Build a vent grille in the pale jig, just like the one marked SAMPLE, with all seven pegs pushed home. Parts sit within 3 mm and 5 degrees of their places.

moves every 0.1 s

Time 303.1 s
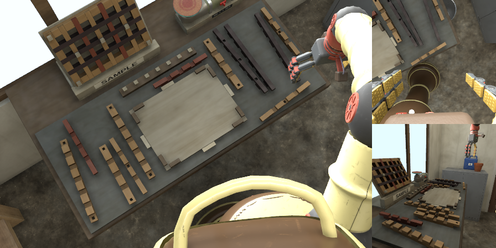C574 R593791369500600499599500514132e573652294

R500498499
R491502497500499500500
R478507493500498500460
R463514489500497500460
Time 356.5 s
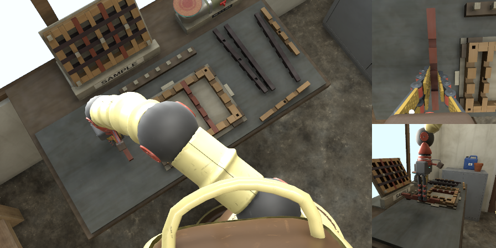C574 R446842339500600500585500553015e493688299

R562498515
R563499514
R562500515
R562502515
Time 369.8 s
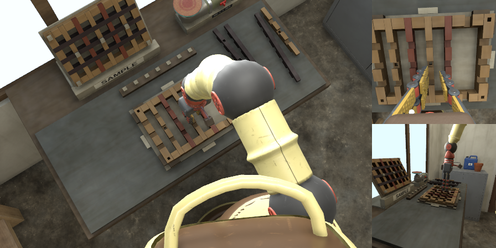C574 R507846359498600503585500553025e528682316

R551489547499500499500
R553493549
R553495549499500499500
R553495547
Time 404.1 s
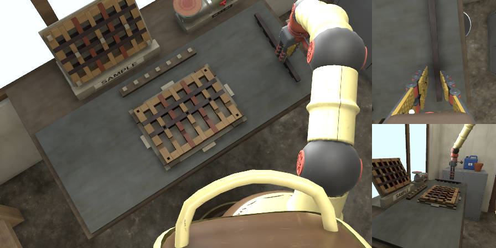C574 R586848411499600499590501543028e575702340

R504506501501497499500
hold
hold
hold
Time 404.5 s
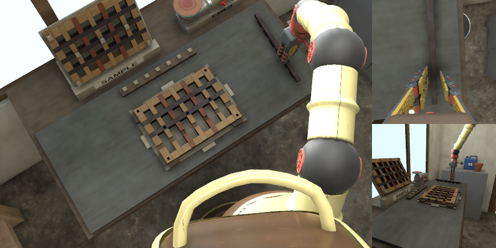C574 R588850412500600500589500545028e576703341

hold
hold
R498498499
R497498499
hold
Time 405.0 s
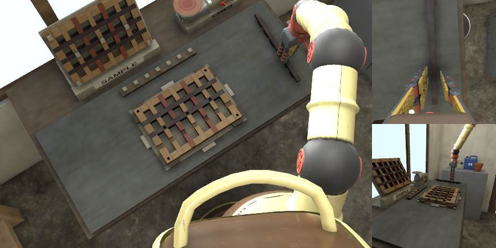C574 R587850412500600500589500545028e575703341

hold
hold
R494498510
R488498521
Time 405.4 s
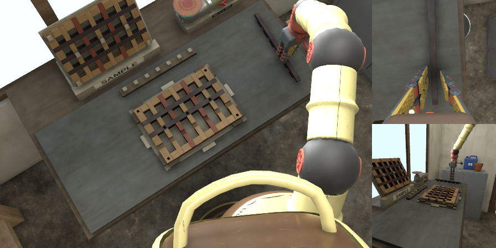C574 R586850413500600500589500545028e575704342

R485499527
R486501524
R491504515500500500500
R496506506
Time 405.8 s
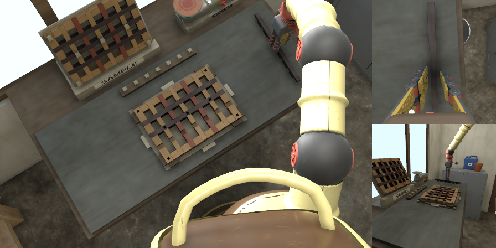C574 R581852423500600499589500545028e572711346

R499507501
R499506499501500500472
R499504499
R499502499
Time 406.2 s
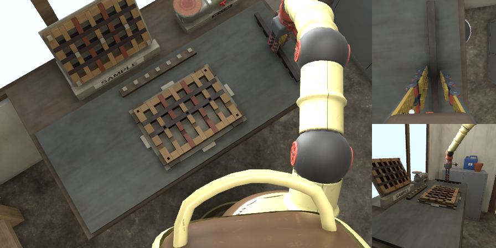C574 R581855424500600499589500545028e572713347

R500500499
R500499499
hold
hold
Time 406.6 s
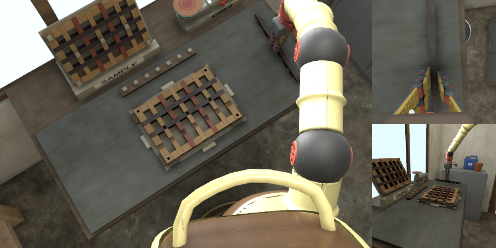C574 R581856424500600500589500545016e572714347

hold
hold
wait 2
R500498498
hold
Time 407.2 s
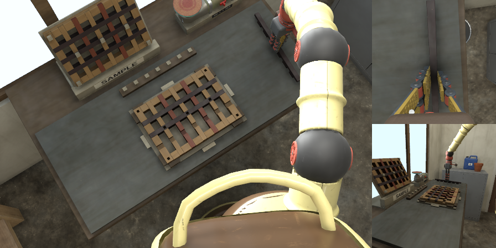C574 R581856424500600500589500545015e572714347

hold
hold
R500483499
R497468497500501500500
R486462486500508500500
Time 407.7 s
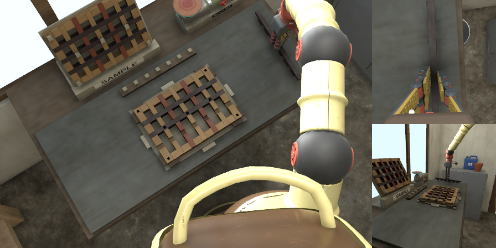C574 R581850424500600500590500544015e572709345

R472469470499516500500
R460479460499522500500
R454487456500525500500
R452494453499526500500
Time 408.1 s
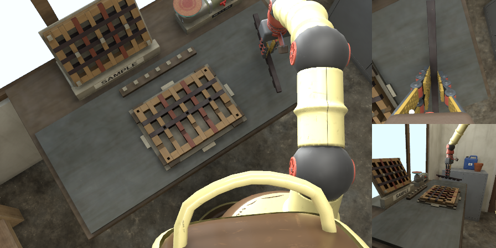C574 R566841409500600500599499517015e563694337

R453496452499527501500
R453497453499527501500
R454497452499527501500
R453498453499527501500
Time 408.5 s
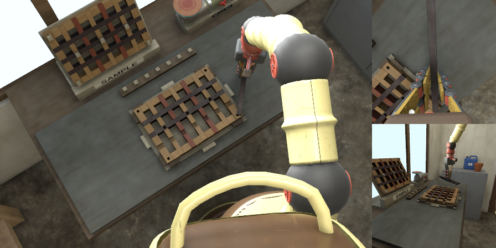C574 R546840390501600500598499478015e552685328

R453499452499527501500
R453500452500527501500
R454501453500527501500
R455503453499526501500
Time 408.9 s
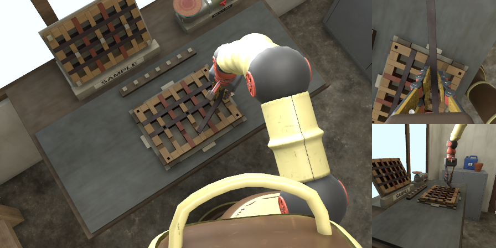C574 R526840370501600501582500442015e540680319

R456504455499525501500
R462505460499523501500
R469506467499519501500
R479507478500513501500
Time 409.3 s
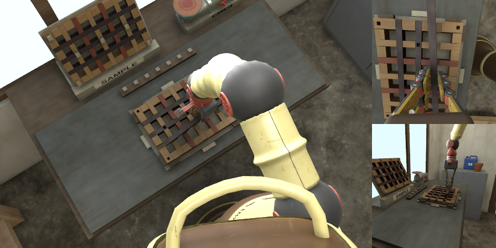C574 R510843354501600500558499419015e528679313

R488508487500507501500
R496505495
hold
hold
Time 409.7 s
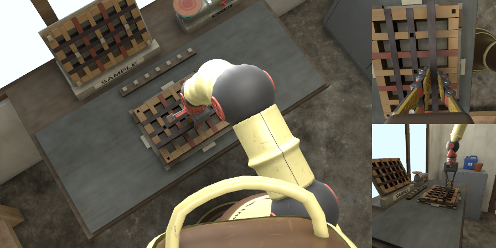C574 R506846351500600500553500415015e526680313

hold
hold
hold
hold
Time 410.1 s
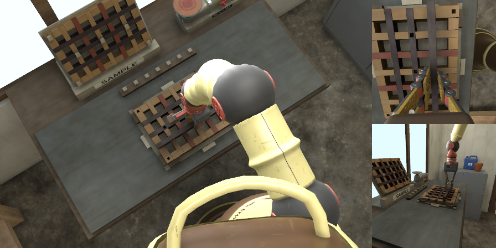C574 R506846351500600500553500415015e526680313

R502499499
hold
hold
hold
R501500500
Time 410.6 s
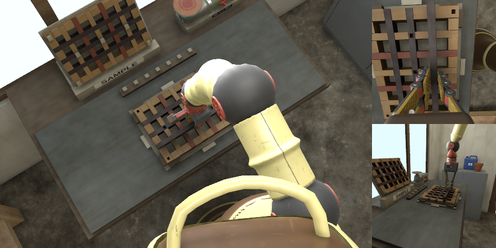C574 R507846351500600500553500415015e526680313

R501502500
R502504500
R502503500
R500502499
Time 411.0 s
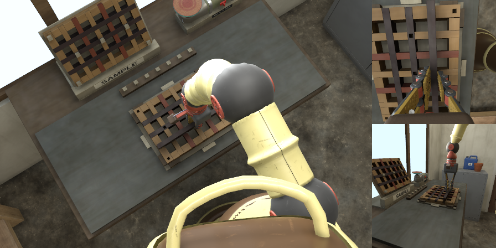C574 R507848351500600500553500415015e525682314

hold
R500500498
R502501498
R503504499
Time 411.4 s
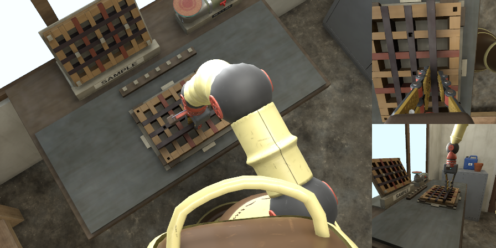C574 R506849351500600500553500415015e525683314

R502506501
R501504500
R500501498
hold
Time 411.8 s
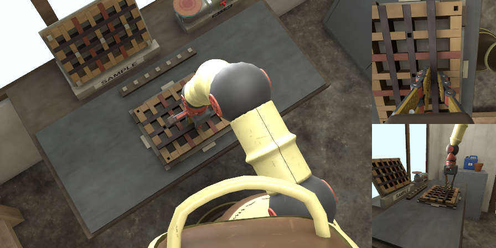C574 R507851351500600500553500415015e524684315

R501500498
R502499499
hold
hold
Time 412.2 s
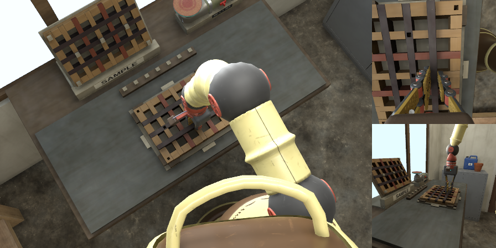C574 R507851351500600500553500415015e524685315

R501499499
hold
hold
hold
R501498499500500500514
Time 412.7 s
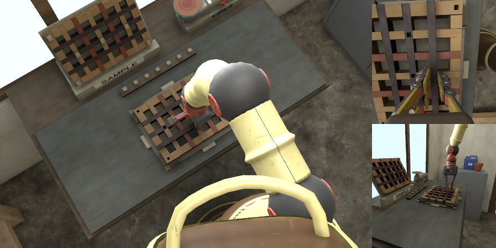C574 R507851351500600500553500415015e524685316

R501498499500500500510
hold
hold
hold
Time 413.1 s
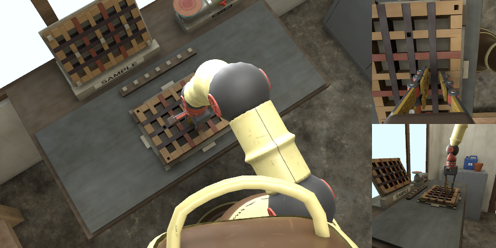C574 R507851351500600500553500415026e524685315

hold
hold
hold
R499489508500494500500
R497481519500486500500
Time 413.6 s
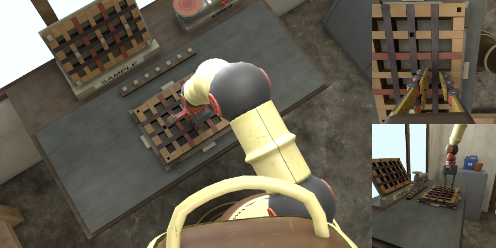C574 R506849353501600500558500419026e525684315

R493480536500475501500
R491486548500466500500
R489491556500461500500
R488494558500460500500
